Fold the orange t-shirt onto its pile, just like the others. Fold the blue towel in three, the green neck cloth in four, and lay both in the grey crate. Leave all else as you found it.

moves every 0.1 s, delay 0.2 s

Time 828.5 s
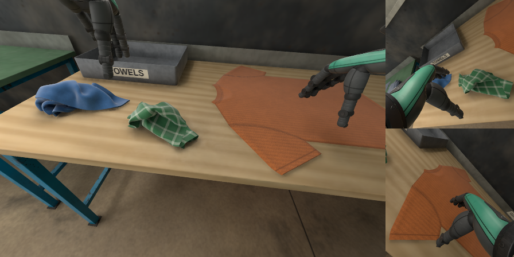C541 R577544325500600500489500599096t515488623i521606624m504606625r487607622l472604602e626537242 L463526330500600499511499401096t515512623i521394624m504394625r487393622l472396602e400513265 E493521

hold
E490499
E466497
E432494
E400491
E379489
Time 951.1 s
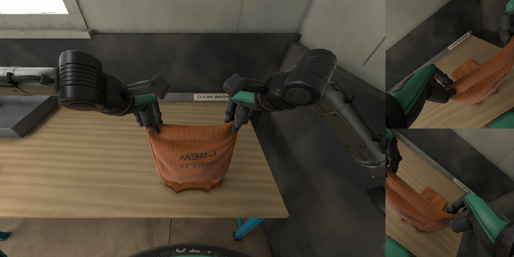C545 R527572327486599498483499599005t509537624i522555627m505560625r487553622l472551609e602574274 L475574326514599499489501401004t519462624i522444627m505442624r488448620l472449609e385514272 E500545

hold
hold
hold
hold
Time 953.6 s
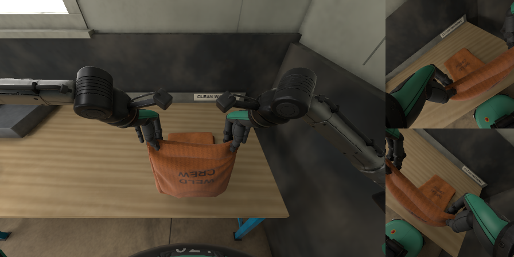C545 R527584318489597480484519597005t509537624i521555627m505560625r487552622l472551609e604573272 L474585319512597480490482402004t519462624i522444627m505442624r488448620l472449609e386516275 E500545

R500513519 L500513518e506500509
R500511525499500500500 L499511524499500500500
R500510527499500500500 L500509526499500500500
R500509527499500500500 L500509525499500500500
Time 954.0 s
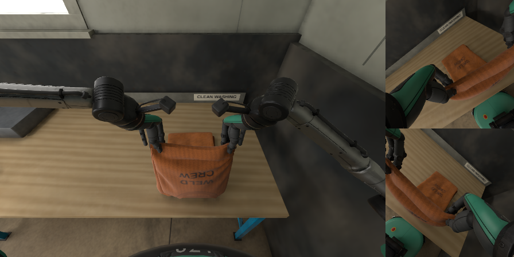C544 R526591323490597476483522596005t509537624i521555627m505560625r487552622l472551609e602575272 L474592324512597477490478403004t519462624i522444627m505442624r488448620l472449609e388518279 E500545

R500508526499500499500 L499508525499500500500
R499508526499500499500 L499508525498500500500
R499508526499500500500 L499508525
R499509526499500500500 L499509524499500500500e511502511
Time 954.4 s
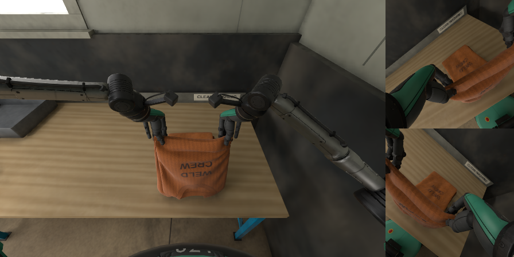C545 R526595335491596474483525595005t509537624i521555627m505560625r487552622l472551609e598576276 L474596335511596474490475404004t519462624i522444627m505442624r488448620l472449609e393519284 E500545

R499510526499500499500 L499510524499500500500e512501511
R499510525499500499500 L498511523499500500500
R499510524499500500500 L498511523499500500500
R498510523499501500500 L498511522499500500500
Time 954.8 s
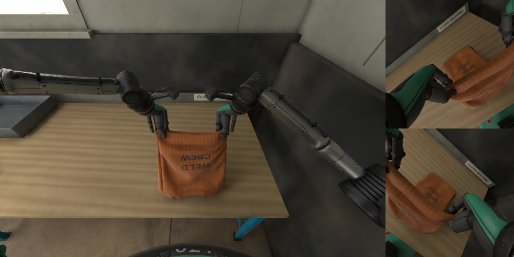C545 R526599346492595471483527595005t509537624i521555627m505560625r487552622l472551609e593575281 L474601346511595472490473404004t519462624i522444627m505442624r488448620l472449609e398520289 E500545

R499511523 L499512521499500500500
R499511522500500500500e486502507 L499512520499500500500
R499511520e485502507 L499511519
R500511518500500499500 L499511517
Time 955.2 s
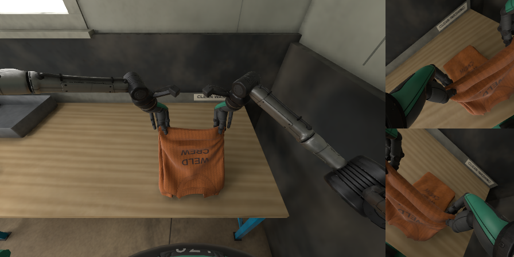C545 R525604356491595469484529594005t509537624i521555627m505560625r487552622l472551609e588575285 L473606355511595470489471405004t519462624i522444627m505442624r488448620l472449609e403524294 E500545

R500511517500500499500 L500512516500500500500
R500512516 L499512515
R500512515500500500500 L499511514500500500500
R500511513 L499511514
